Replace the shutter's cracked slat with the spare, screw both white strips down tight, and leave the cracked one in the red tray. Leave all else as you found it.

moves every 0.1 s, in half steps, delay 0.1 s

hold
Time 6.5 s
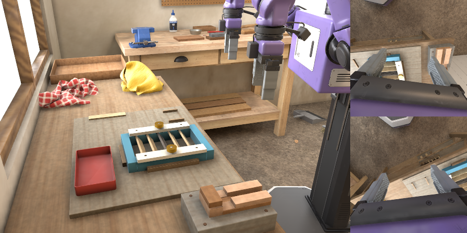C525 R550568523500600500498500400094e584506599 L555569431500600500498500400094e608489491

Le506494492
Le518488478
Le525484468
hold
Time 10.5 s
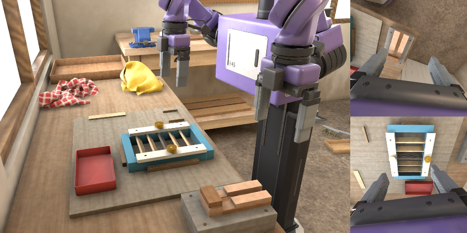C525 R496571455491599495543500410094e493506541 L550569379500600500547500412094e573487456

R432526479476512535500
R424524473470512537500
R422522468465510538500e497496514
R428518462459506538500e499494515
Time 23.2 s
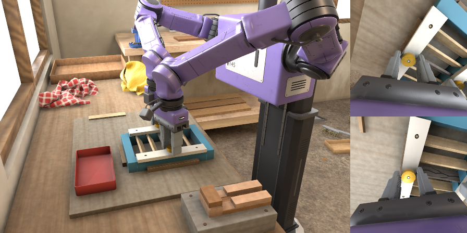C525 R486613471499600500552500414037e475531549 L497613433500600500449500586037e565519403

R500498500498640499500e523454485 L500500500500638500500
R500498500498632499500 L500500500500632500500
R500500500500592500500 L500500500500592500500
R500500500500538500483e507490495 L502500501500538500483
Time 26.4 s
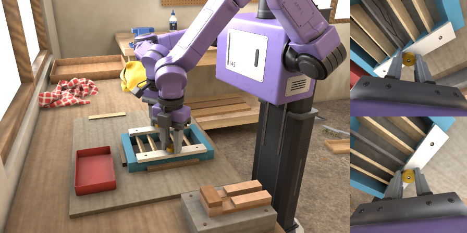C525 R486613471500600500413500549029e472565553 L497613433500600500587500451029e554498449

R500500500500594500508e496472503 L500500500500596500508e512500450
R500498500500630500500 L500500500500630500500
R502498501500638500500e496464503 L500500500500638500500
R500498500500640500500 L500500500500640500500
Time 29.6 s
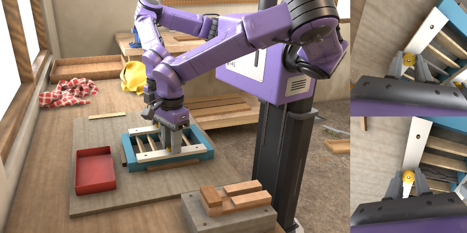C525 R486613471500600500571500430029e474534550 L497613433500600500429500570029e565518404

R501500498500360500500 L500500500500360500500
R501500498500360500500e489550508 L500500500500360500500
R501500498500360500500 L500500500500360500500
R501500498500360500500e493552505 L500500500498360499500
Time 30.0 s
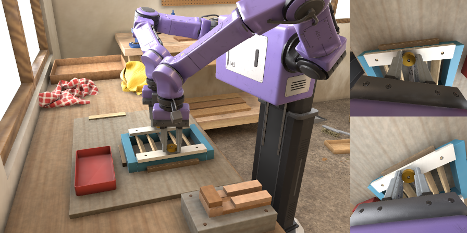C525 R486613471500600500598500519029e472544552 L497613433500600500402500482028e562507416

R501500498500360500500 L500498500498360499500
R502500501500360500500e496548503 L500498500500360500500
R502500501500360500500 L500498500500360500500
R502500501500360500500e499544502 L502498501500360500500
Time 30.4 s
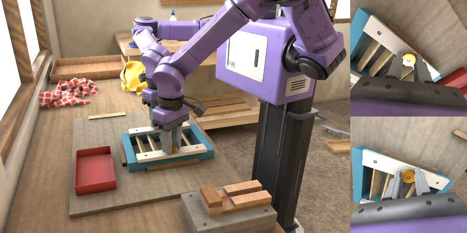C525 R486613471500600500559500581029e471550553 L497613433500600500441500419027e560502425

R502500501500360500500e501544498 L502498501500362500500
R502500501500360500500e502548501 L502498501500362500500
R502500501500360500500 L502498501501362498500
R502500501500360500500e504546500 L502498501501360498500
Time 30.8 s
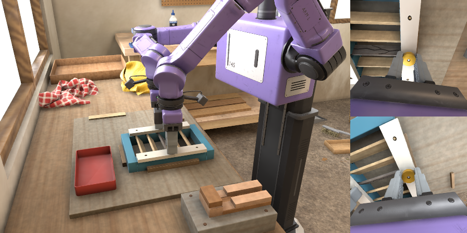C525 R486613471499600500468500595029e471559553 L497613433500600500533500405027e556498441

R502500501500368500500 L502498501500368500500
R502500501500406500500 L502498501498408499500
L501498503498454499500
hold
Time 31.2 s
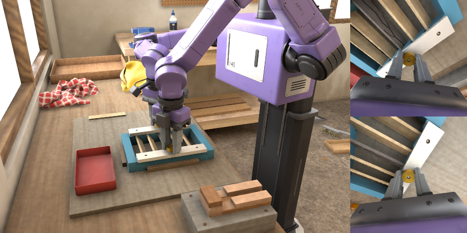C525 R486613471500600500414500551029e472565553 L497613433500600500586500449027e554498449

hold
hold
R502500501500548500510e498488499 L501498503500550500510
R502500501500594500508e497476496 L501498503500598500500
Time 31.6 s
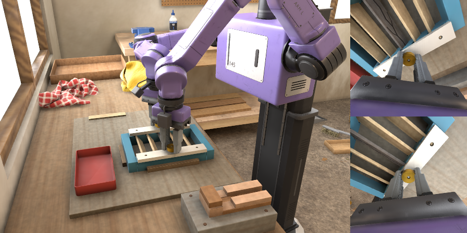C525 R486613471500600500413500549029e472565553 L497613433500600500588500452027e554498450

R500498500500630500500 L502500501500632500500e513502428
R500500500500638500500 L501500498500638500500
R500500500500640500500e497460501 L501500498500640500500
R500500500500640500500 L498500499500640500500
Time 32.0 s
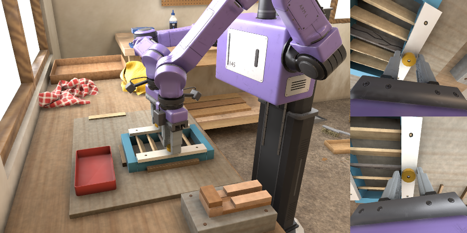C525 R486613471499600500461500592037e471559553 L497613433500600500539500408037e556498440

R500498500500640500500e500464496 L500500500500640500500
R500498500500640500500 L500500500500638500500
R500500500500640500500e503458495 L500500500500638500500
R500500500498640499500 L500500500500638500500
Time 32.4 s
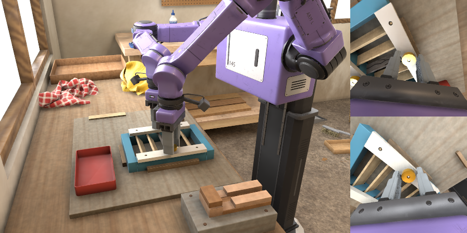C525 R486613471499600500544500590037e471552553 L497613433500600500455501411037e559501427

R500500500498640499500e505458494 L500500500499638502500
R500498500498638499500 L500500500499638502500
R500500500501638498500e507458495 L500500500499640502500
R500500500501640498500e509458491 L500500500500640500500
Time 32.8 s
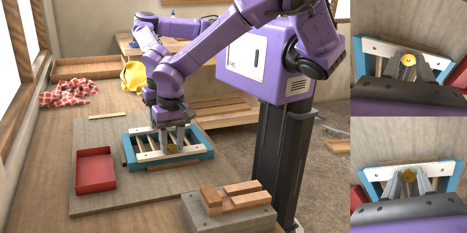C525 R486613471499600500599501515037e472541552 L497613433500600500401500485037e563509413

R500500500501640498500 L500500500500640500500
R500498500500640500500e512454490 L500500500500638500500e512550450
R500498500500640500500 L500500500500638500500
R502500501500640500500e517454488 L500500500500638500500
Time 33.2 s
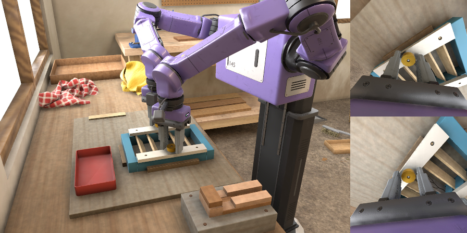C525 R486613471500600500583500444037e474535551 L497613433500600500418500557037e564516406

R500500500500640500500e519456485 L500500500500640500500
R500500500500640500500 L500500500500640500500
R500498500500638500500e524452483 L500500500500640500500
R500498500500632500500 L500500500500630500500
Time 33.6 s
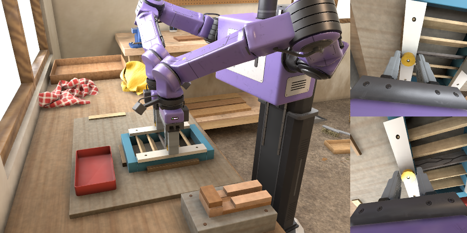C525 R486613471500600500511500401037e477527548 L497613433500600500489500599037e566524400

R500498500500592500500 L502500501500592500500
R500500500500538500483e506488496 L502500501502538501483
R499500502500466500500 L502500501502466501500e502494501
R499500502500408500500 L499500502500408500500
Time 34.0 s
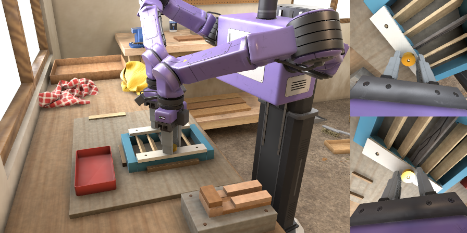C525 R486613471500600500453500412029e481520546 L497613433500600500547500588036e567529397

R499500502500374500500e474548521 L499500502500374500500
R500500500500362500500 L499500502500362500500
R500500500500360500500e475556519 L499500502500360500493e492458530
R500500500500360500500 L499500502500360500500
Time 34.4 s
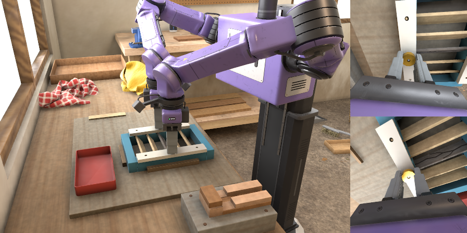C525 R486613471500600500515500401027e477527549 L497613433500600500485500599027e566524400

R500500500500360500500e480554513 L499500502500360500500
R500500500500360500500 L499500502500360500500
R500500500500360500500e487550509 L499500502500360500500
R501500498500360500500 L499500502500360500500
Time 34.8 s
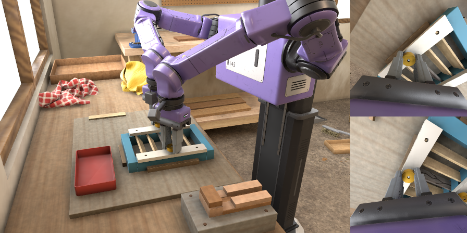C525 R486613471500600500585500447027e473536551 L497613433500600500416500553027e564515406

R501500498500360500500e490550506 L499500502500360500500
R501500498500360500500 L499500502500360500500
R501500498500360500500e493550505 L499500502500360500500e487462558
R501500498500360500500 L501500503500360500500
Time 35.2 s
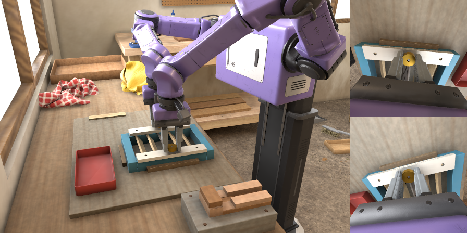C525 R486613471500600500592500539027e471546553 L497613433500600500408500461027e561505419

R503500499500360500500e496548503 L501500503500360500500
R503500499500360500500 L501500503500360500500
R503500499500360500500e499546502 L501500503500360500500
R503500499500360500500 L501500503500360500500
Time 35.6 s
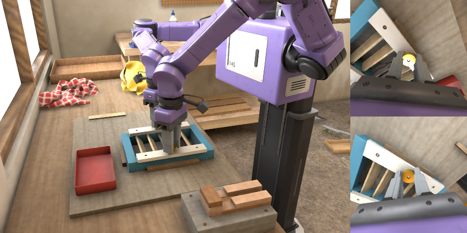C525 R486613471500600500541500591027e471552553 L497613433500600500459500409027e559501427

R503500499500360500500e502548501 L501498503500360500500
R502500501500360500500 L501498503500360500500
R502500501500360500500e504548500 L501498503500362500500
R502500501500368500500 L501498503500370500500
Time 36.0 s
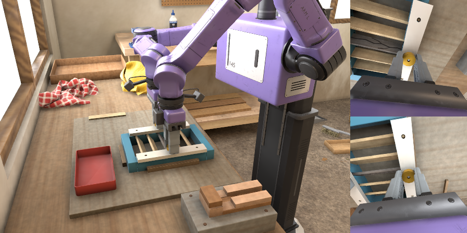C525 R486613471500600500458500591027e471560554 L497613433500600500543500410027e556498440

R502500501500406500500 L501498503500408500500
hold
L501498503500486500500
hold
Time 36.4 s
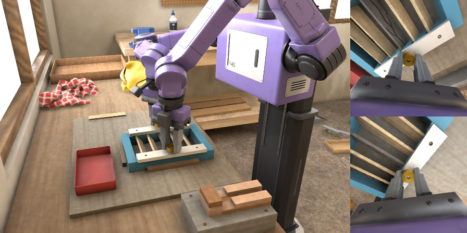C525 R486612471500600500413500549027e472565553 L497613433500600500587500451027e555498449

hold
R502500501500548500510e499490497 L501500503500550500510
R502500501500594500500 L501500503500598500500
R502500501500630500500e496466498 L501500503500632500500
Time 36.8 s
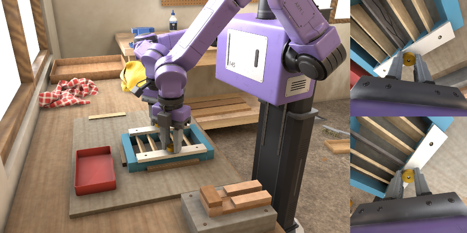C525 R486613471500600500421500561037e471563553 L497613433500600500580500440037e555498446

R500500500500638500500 L501498498500640500500
R500500500500640500500e497460501 L501500498500640500500
R500498500500640500500 L498500499500640500500
R502500501501640498500e500462496 L500500500500638500500
